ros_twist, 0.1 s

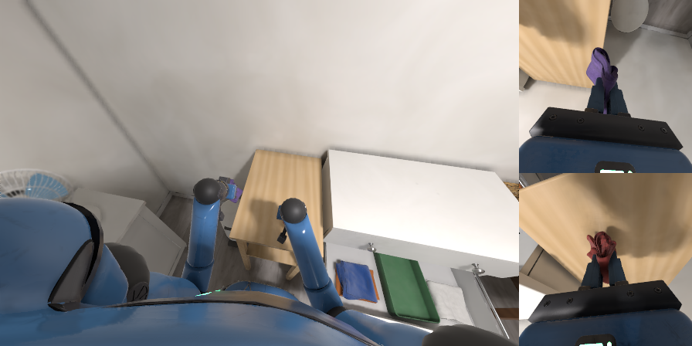R 426 -47 373, 34 -5 -94, 6 100 -3, 16. L 460 208 458, 57 0 -82, 0 100 0, 12. Base. Head 11 52. Camera 104 15 1054, 61 12 -78, 20 -98 0

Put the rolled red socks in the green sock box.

right_twist: {linear: {x: 0.040, y: -0.094, z: 0.118}, angular: {x: 0.08, y: -0.27, z: 0.20}}
right_gripper: {position: 0.009}
left_twist: {linear: {x: 0.000, y: 0.000, z: 0.000}, angular: {x: 0.00, y: 0.00, z: 0.00}}
left_gripper: {position: 0.007}
cmd_vel: {linear: {x: 0.000, y: 0.000}, angular: {z: 0.00}}
head: {pan: 0.00, tilt: 0.00}
